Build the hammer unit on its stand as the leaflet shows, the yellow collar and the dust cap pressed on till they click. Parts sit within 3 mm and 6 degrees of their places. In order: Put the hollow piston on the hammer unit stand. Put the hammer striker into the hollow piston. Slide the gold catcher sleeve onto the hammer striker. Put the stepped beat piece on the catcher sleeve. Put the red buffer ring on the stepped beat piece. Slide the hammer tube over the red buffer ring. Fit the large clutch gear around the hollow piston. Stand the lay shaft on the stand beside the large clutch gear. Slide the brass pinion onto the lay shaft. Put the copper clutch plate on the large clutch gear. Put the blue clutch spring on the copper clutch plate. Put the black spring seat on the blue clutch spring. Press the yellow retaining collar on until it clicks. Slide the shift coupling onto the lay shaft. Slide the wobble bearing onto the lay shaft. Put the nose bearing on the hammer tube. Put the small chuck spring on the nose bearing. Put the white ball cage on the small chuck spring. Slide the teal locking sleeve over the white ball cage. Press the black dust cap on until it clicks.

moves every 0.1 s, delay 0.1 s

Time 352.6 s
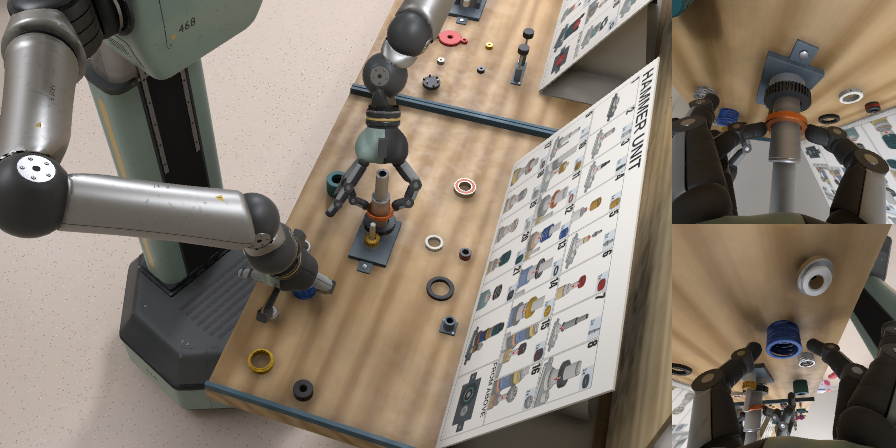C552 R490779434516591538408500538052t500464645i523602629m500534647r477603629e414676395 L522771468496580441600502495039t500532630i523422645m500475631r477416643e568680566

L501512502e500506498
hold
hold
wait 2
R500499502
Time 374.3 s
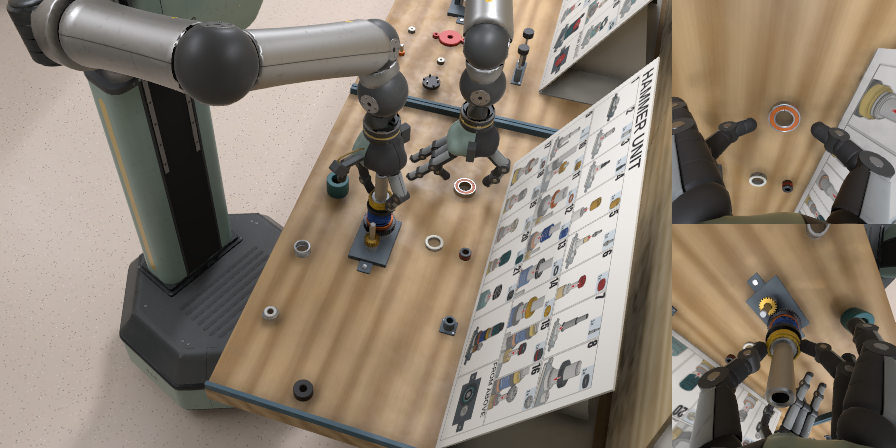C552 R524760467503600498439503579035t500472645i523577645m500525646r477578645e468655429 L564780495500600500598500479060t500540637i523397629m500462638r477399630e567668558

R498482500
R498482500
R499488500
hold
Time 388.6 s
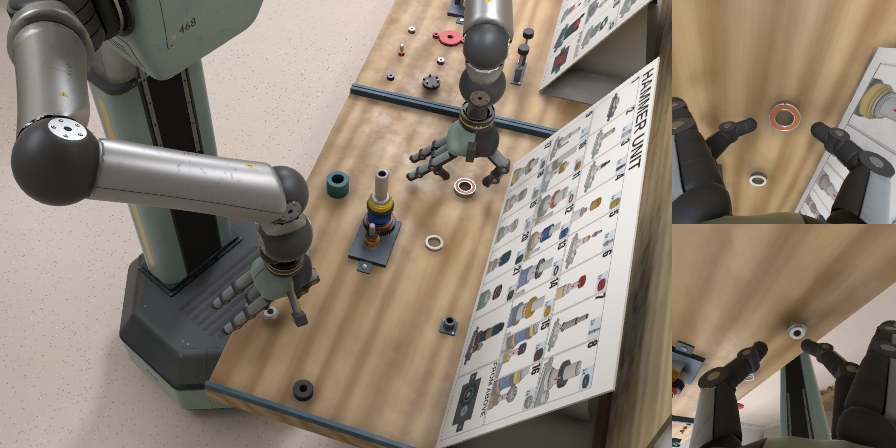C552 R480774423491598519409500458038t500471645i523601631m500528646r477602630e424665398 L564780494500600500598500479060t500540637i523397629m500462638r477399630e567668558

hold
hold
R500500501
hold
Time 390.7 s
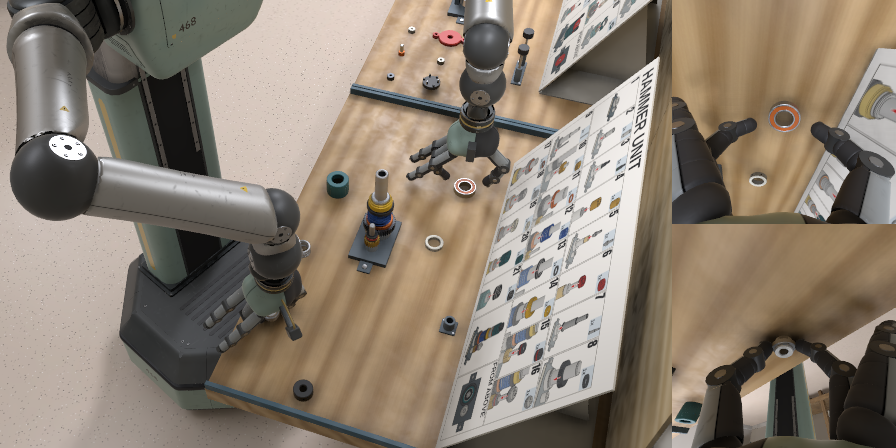C552 R478782421491598519412501452025t500477646i523600632m500521647r477603629e423670397 L564780495500600500598500479060t500540637i523397629m500462638r477399630e567668558

R499500501i500494505m500491497r500494505
R501494503500502500500t500507498i500493506r500494505
R506487506500504500500t500506498i500494505m500493498r500494505
R515482513500509500500t500504499i500497502m500496499r500493505
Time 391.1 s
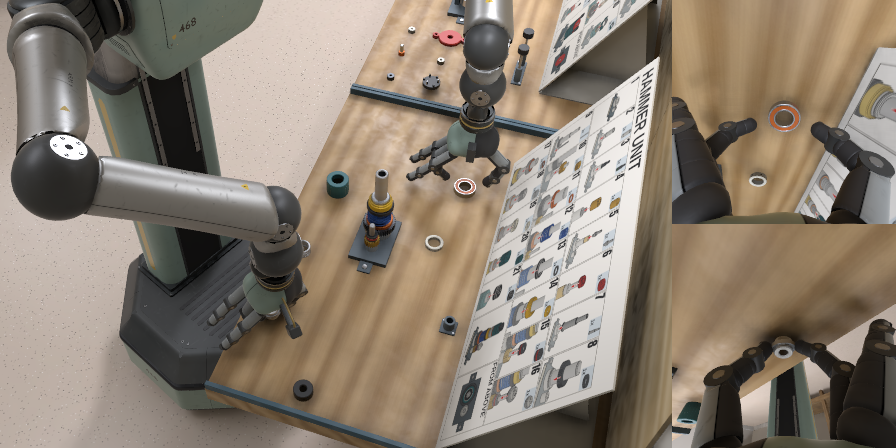C552 R478781422491598519411500454024t500478645i523594637m500520646r477596635e423670398 L564780494500600500598500479060t500540637i523397629m500462638r477399630e567668558

R523481520500514500500t500503499i500500499
R527481523500516501500i500503498r500498501
R528482524500517501500i500505496r500499500
R529483525500518500500
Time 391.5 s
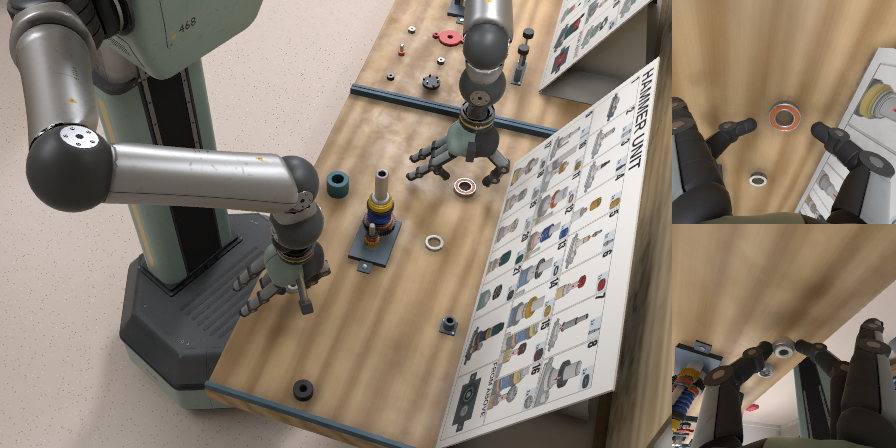C552 R489773431494598520404500473025t500478645i523591639m500520646r477590639e428668399 L564780495500600500598500479060t500540637i523397629m500462638r477399630e567668558

R528484525500518499500t500504499i500503498m500493498r500498501e519497508
R528484524500518499500t500505499i500502499m500492498r500497502
R528484524500517500500t500506499i500501499m500491498r500495503
R529485525500518500500t500505499m500493498
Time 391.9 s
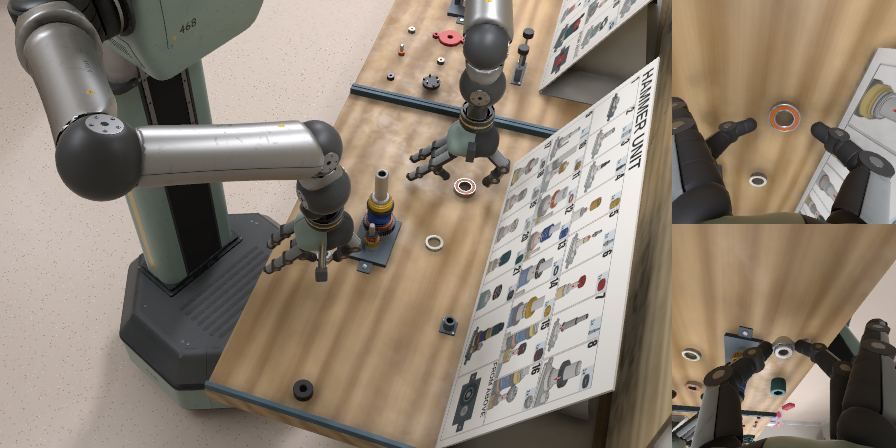C552 R502766441500598521400500500024t500478645i523593637m500520646r477588640e436667402 L564780495500600500598500479060t500540637i523397629m500462638r477399630e567668558

R529487525500518500500t500506498i500498501m500492497r500496502
R528488524500517499500i500495503m500491497r500496502
R527488523500516499500i500494504r500495503
R521491518500513500500i500494504m500492498
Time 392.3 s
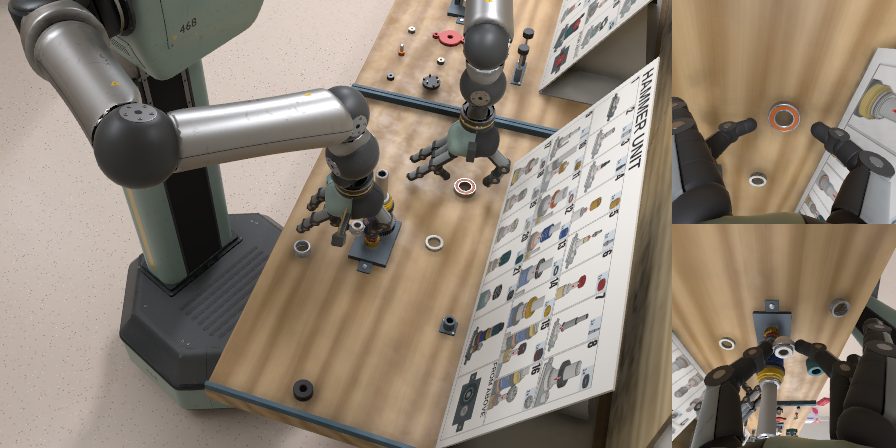C552 R515761452506598520403500526024t500478645i523589639m500520646r477583642e445667407 L564780495500600500598500479060t500540637i523397629m500462638r477399630e567668558

R514494513500510500500t500503499i500497502m500496499r500501500
R506497507i500502499r500505497
R501499502500501499500i500504497r500507496
Ri500505497r500506496
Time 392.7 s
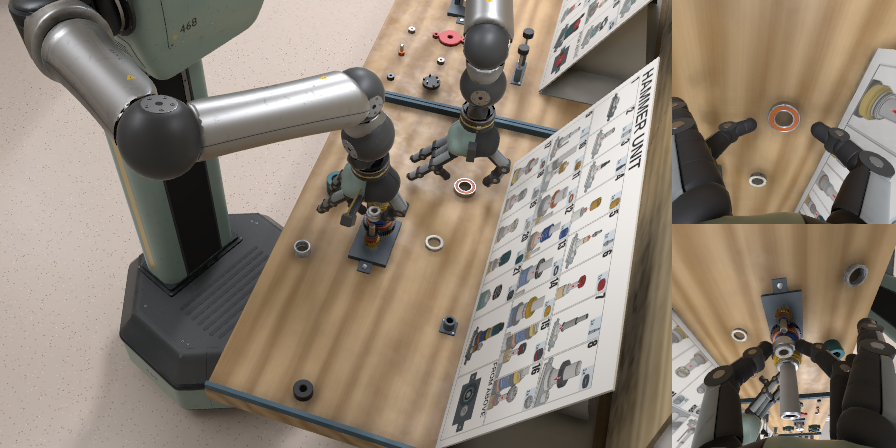C552 R521758457508598519407500538025t500478645i523587641m500520646r477584642e451667411 L564780495500600500598500479060t500540637i523397629m500462638r477399630e567668558

hold
Ri500502498r500503498 L499500500t500498498m500502498
R497502498502500500500i500504497r500503499 L499505500t500496497m500502500
R497505496504500500500 L498510500t500496500i500501501m500507499r500500499
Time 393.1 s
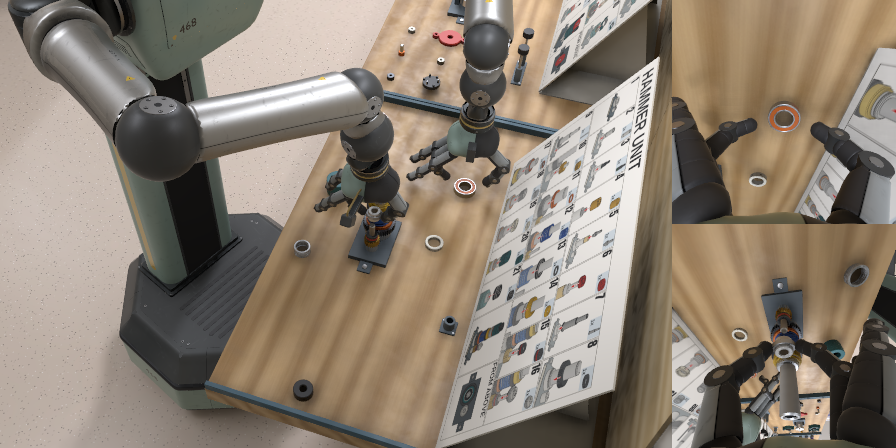C552 R521759457509598520407501537025t500478645i523590639m500520646r477589639e451668410 L564780494500600500598500479057t500539636i523397629m500463637r477399630e567668558

R497507497i500500499 L498512500t500500499i500500499m500501498r500499499
R498508499501500500500i500499500r500500499 L499512500t500498499m500501500
R499510500i500499501r500502498 L499508500t500496499i500501501m500506498r500499499
R499512501i500499501r500501499 L499504501t500501499i500498498m500499498r500497497
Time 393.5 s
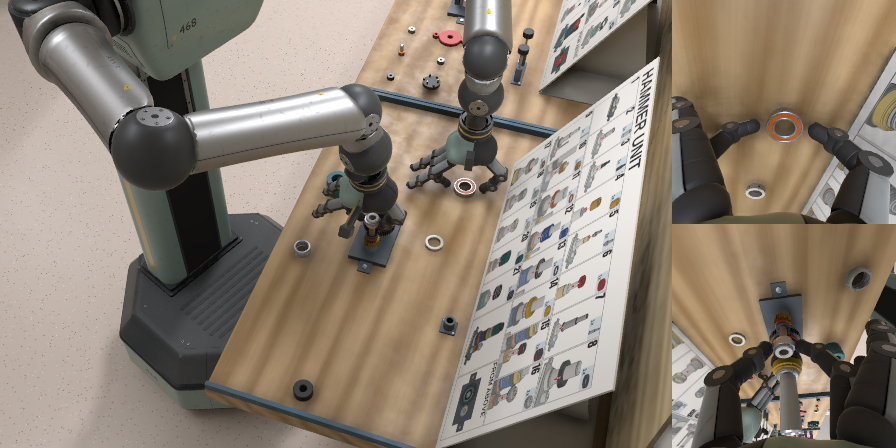C552 R520762455508597523407499538025t500478645i523592637m500520646r477590639e449670409 L564786494500600500598500479052t500536634i523400632m500466637r477400632e567671556

R499514501 Lt500501500m500501499
R499514500i500500499r500499501 Lt500496499i500499499m500507498r500499499
R499509500i500500499 Lt500491497i500503502m500515495r500502502
Lt500490496i500506504r500505504
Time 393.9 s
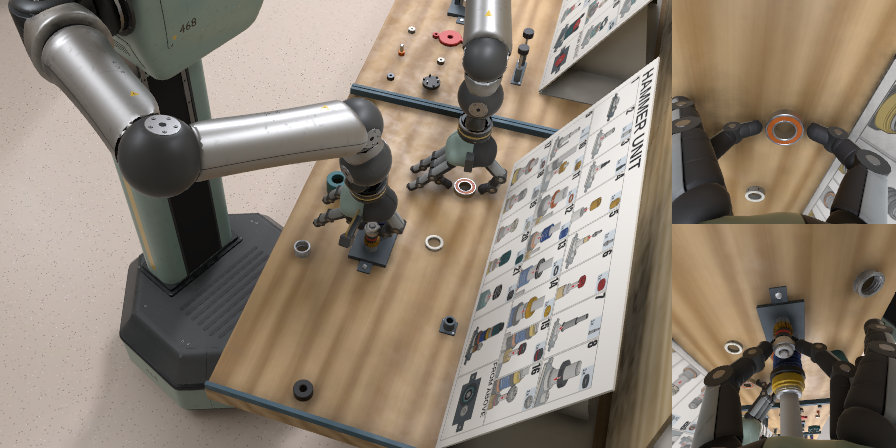C552 R520769456508597523407499538025t500478645i523591638m500520646r477591638e450674409 L564787494500600500598500479044t500533632i523401633m500471634r477402633e567672556

Lt500504500i500496496m500491500r500496496
Lt500507500i500492493m500488501r500495496
Lt500508501i500490492m500487501r500494494
Lt500504500i500493493m500495500
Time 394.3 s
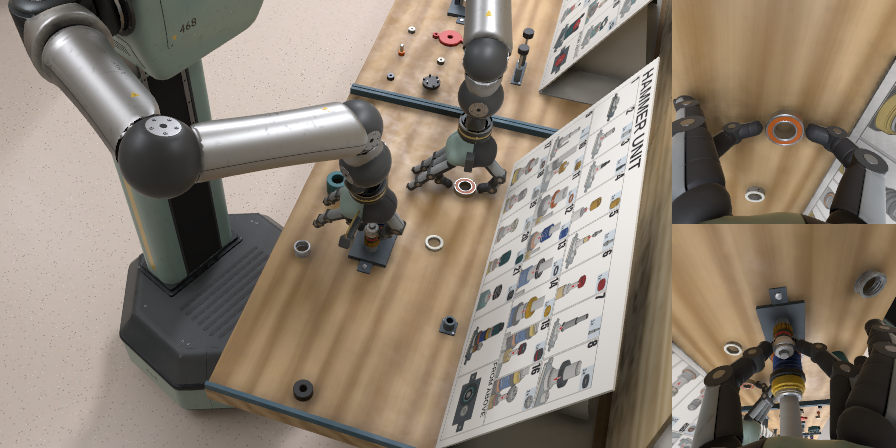C552 R520769456508597523407499538025t500478645i523591637m500520647r477591638e450674409 L564787495500600500598500479049t500534631i523402634m500467633r477400631e567672556

Lt500501500i500496496m500499500r500498498
Rt500502500i500500501m500496499 Lt500496497i500499499m500504497
Rt500501500i500500501m500499500 L499500500t500493497m500508497
R499498500t500499500i500499500m500501500 L499501500t500490498m500510498
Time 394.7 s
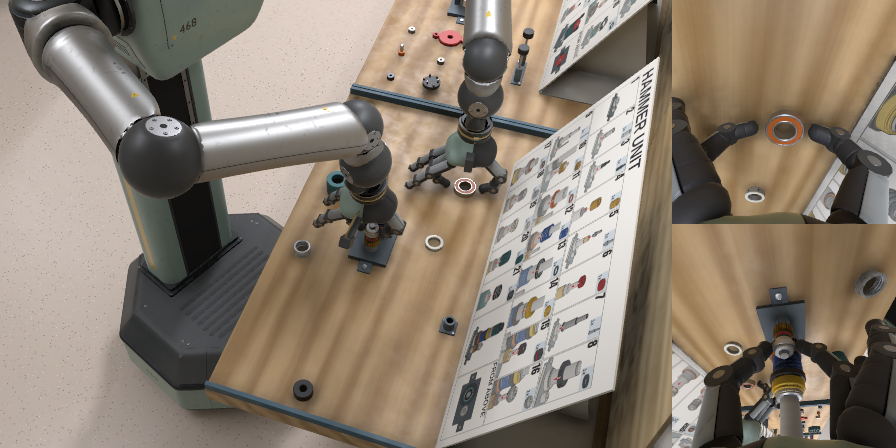C552 R520769456508597523407499538025t500478645i523592637m500520647r477591638e450674409 L564787495500600500598500479050t500534631i523397629m500466632r477397629e567672556

Ri500499500 L499501500t500490499m500511499
R498498498t500499500m500501500 L499501500m500511500
R492500489500501500500t500499500m500501500 Lm500502499
R486502478500502500500t500496500m500503500 Lt500492498i500504503m500506497r500504503
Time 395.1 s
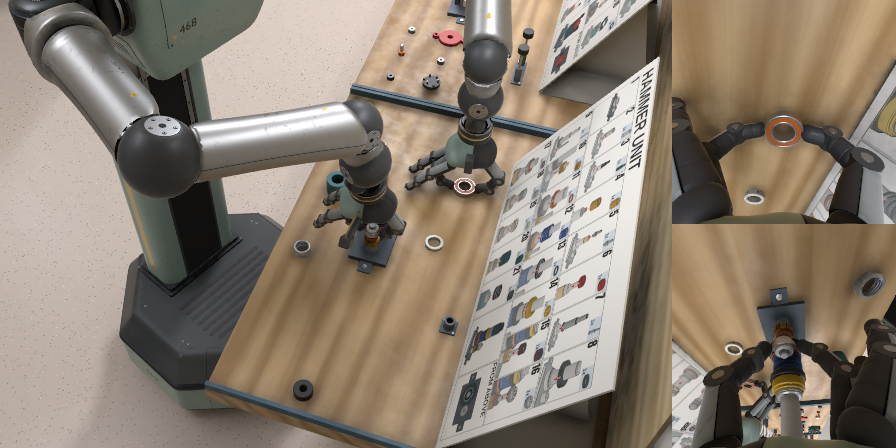C552 R520768455508597523407499538027t500477645i523591638m500522647r477591638e450674409 L564787494500600500598500479036t500527629i523397629m500474631r477397629e567673556

R478504468499503500500t500493500i500506496m500506500r500505496 Lt500489496i500506505m500511494r500506505
R472504465499504500500i500508495r500508494 L498497500i500506505m500514494r500506505
R468504473499505500500i500509494m500504500r500509493 L495487498i500506505r500506505
R467504486499505500500i500506495r500507494 L490475495i500506505r500506505
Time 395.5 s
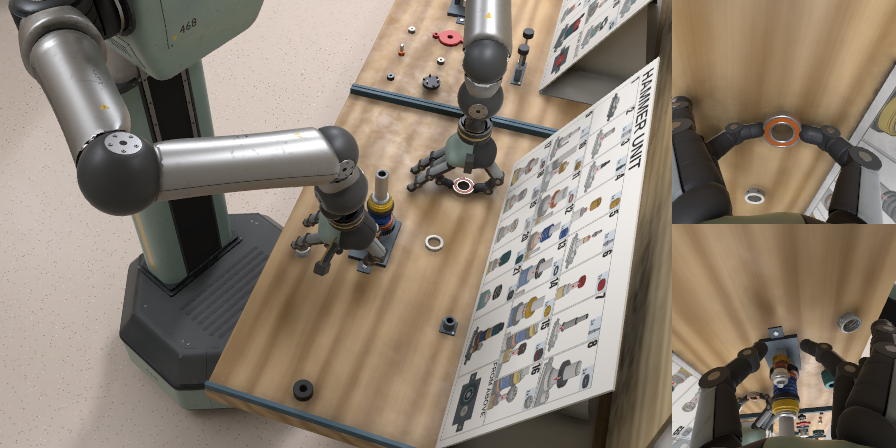C552 R510770441509597521410499543038t500471645i523597634m500527647r477596634e439675403 L564787494500600500598500479035t500525629i523402633m500473630r477403633e567673556

R468504503499505500500i500503497r500505496 L483464490i500507505r500507505
R469505517499505500500i500502498e484501495 L476457486i500507504r500507504
R471506530499505501500i500502498e494503498 L472456483i500507504m500513495r500507504
R474507537499504501500 L471457482i500507504r500507504
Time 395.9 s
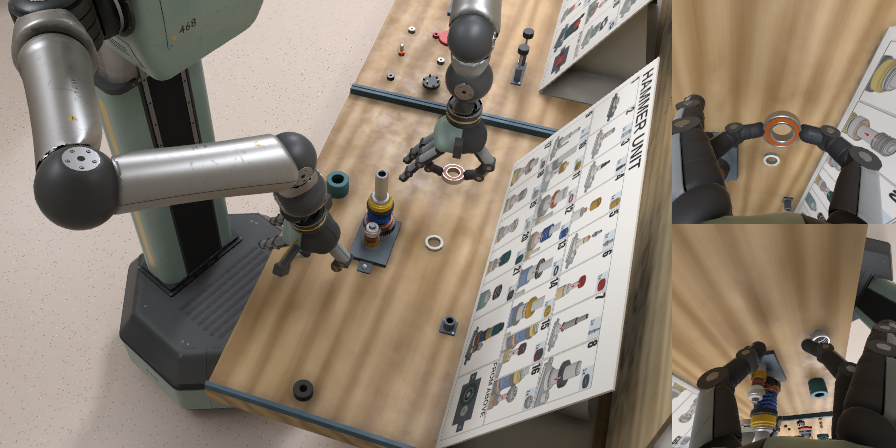C552 R496773444511598519413500550041t500470645i523599633m500528647r477603629e428676398 L556771489500600500598500479035t500525629i523411639m500473630r477411639e566666555

R481508533499503500500 L469460482i500507504r500507504e491477482
R488508522 L468462481i500507504r500507504e489477479
R494504512500501500500i500503498 L466462479i500506503r500507503e488479477
L464466478500500501500e486480475
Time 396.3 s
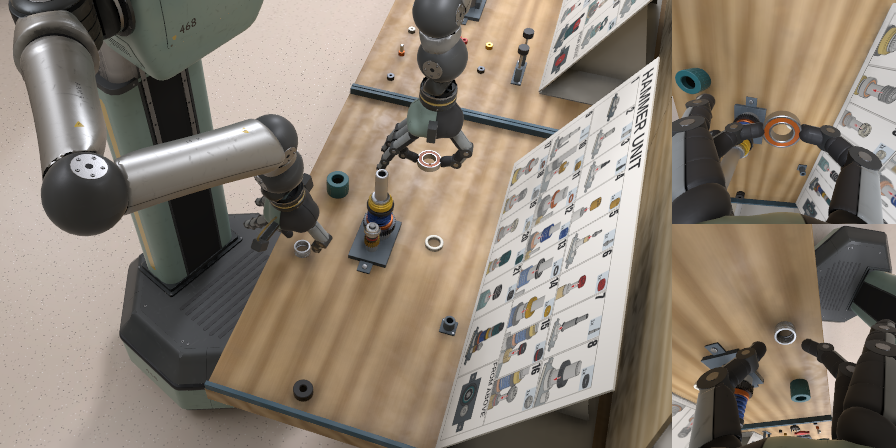C552 R489776456512598518415501553041t500470645i523598633m500528647r477603629e429679399 L543753481501600500598499479035t500525629i523419644m500473630r477419643e562655548

Ri500504496 L461471476e480474471
Ri500503497 L461478477e479478470
L468488482e484490475
L477495487
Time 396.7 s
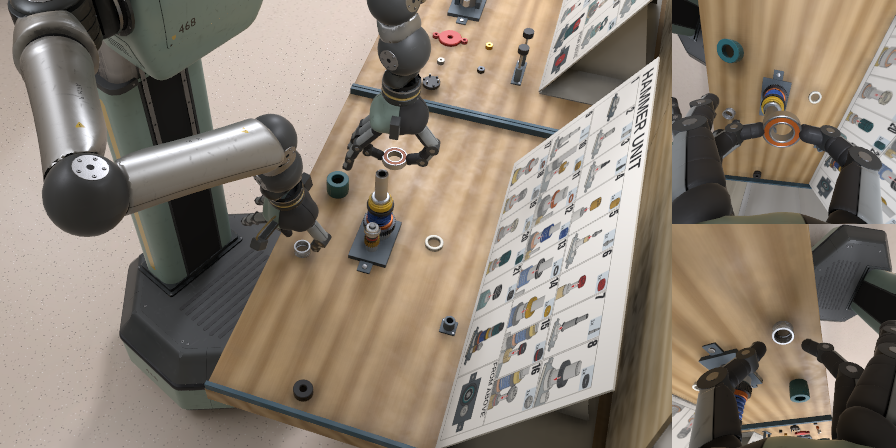C552 R489776456512598518415500553041t500470645i523601630m500528647r477603629e429679399 L526742471500600500598500479035t500525629i523421645m500473630r477423645e554645537

L488498494
hold
hold
hold
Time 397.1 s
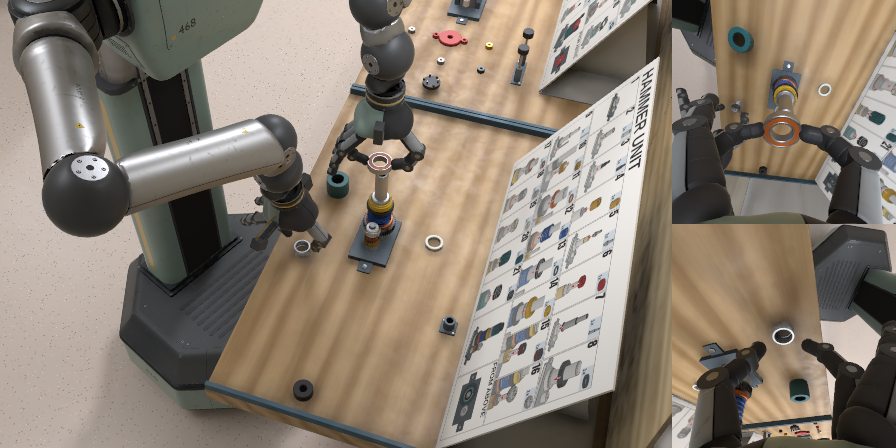C552 R489776456512598518415500553041t500470645i523602629m500528647r477603629e429679399 L522742468500600500598500479035t500525629i523421645m500473630r477423645e551644531

hold
hold
R500500501 L500500501
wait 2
R500500501t500501500 L500500501
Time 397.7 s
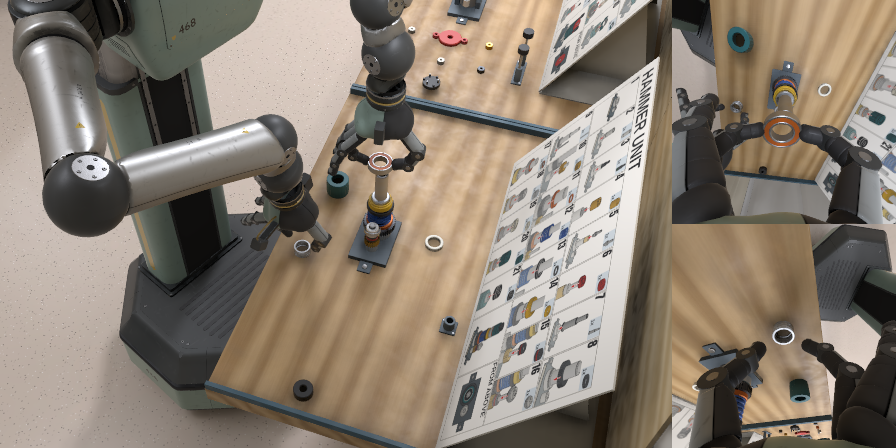C552 R489776456512598518415500553041t500470645i523602629m500528647r477603629e429679399 L522742468500600500598500479035t500525629i523421645m500473630r477423645e552644532

R499504501 L502504501
R499509500 L503508501
R499511500 L502510501
R500510500 L501510501
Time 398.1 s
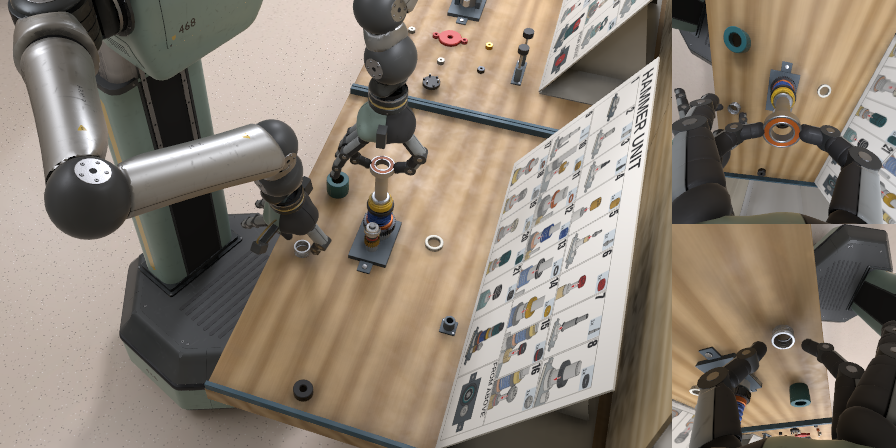C552 R489779456511598518415500553040t500470645i523602629m500528647r477603629e429681399 L523745468500600500598500479035t500525629i523421645m500473630r477423645e552646531

R500507500 L500513501499500500500
R499503501 L499518501
L500522501
R500500501 L500523501
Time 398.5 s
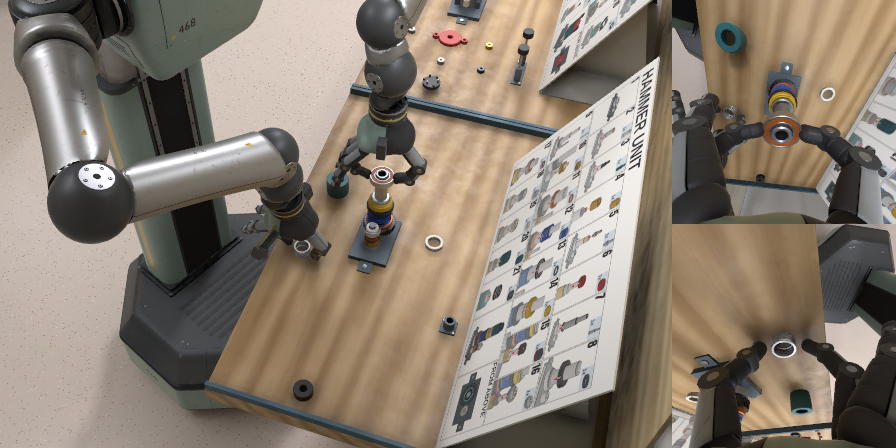C552 R489782456511598518415500553040t500470645i523602629m500528647r477603629e430683399 L523752468500600499598500479035t500525629i523421645m500472630r477423645e553650530

L500522501
L500518501
L500510501
hold
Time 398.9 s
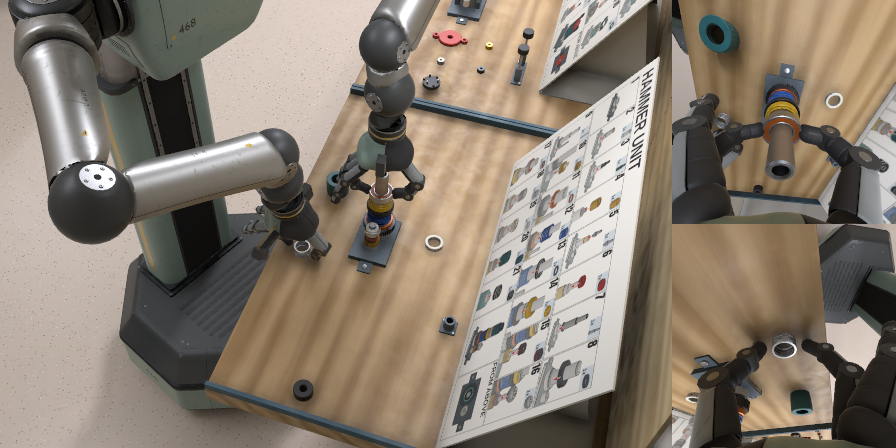C552 R489782456512598518415500553040t500470645i523602629m500528647r477603629e430683399 L523761468499600499598500479035t500525629i523421645m500472630r477423645e554656528

hold
Rt500502500m500498500 L500498501t500494498i500501500m500510497
R500500501t500506500m500494500 Lt500498499m500504499
Rt500509500m500491500 L500497501t500501500i500499500m500501500
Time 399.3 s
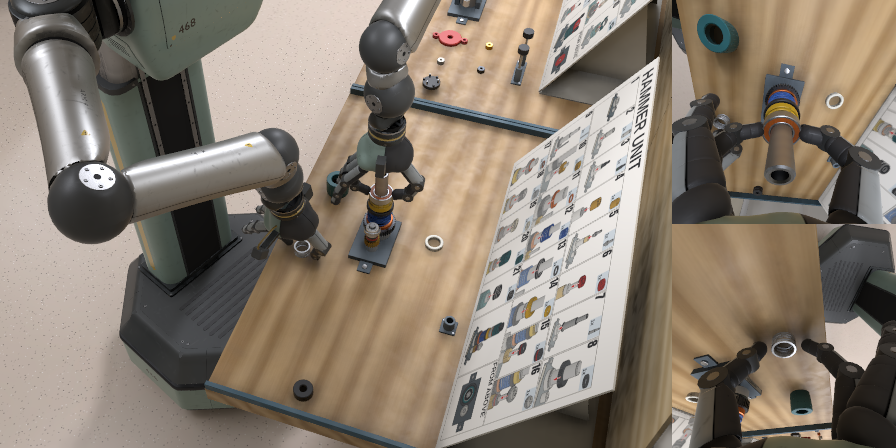C552 R489782456512598518415500553038t500471645i523602629m500528647r477603629e430683399 L523761468500600499598500479035t500525629i523422645m500472631r477423645e554656528

Rt500511500m500489500 L500497503i500499500m500500499
Rt500512500m500488500 L502496514t500501500e503495509
Rt500502499m500496498 L506496526t500501500m500500499
R499500501t500504497i500496504m500490495r500497502 L514495535500500500500t500504500i500497499m500497500r500497499
